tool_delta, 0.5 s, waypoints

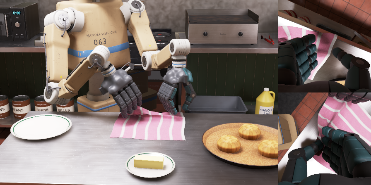R -45 629 1565, 46 88 8, 50 -19 -84, 0, tips 0 -17 180, 43 3 183, 14 3 183, -14 3 183, -43 3 183. L 168 644 1603, -2 99 -11, 94 5 33, 46, tips 0 37 180, 43 -35 184, 14 -35 184, -14 -35 184, -43 -35 184. Camera 1592, 0 34 94, 100 1 0

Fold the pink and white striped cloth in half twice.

R500500500500500500501t500522490i500490495m500490495r500490495l500490495 L503501502500500508510t500506501i500495500m500495500r500495500l500495500
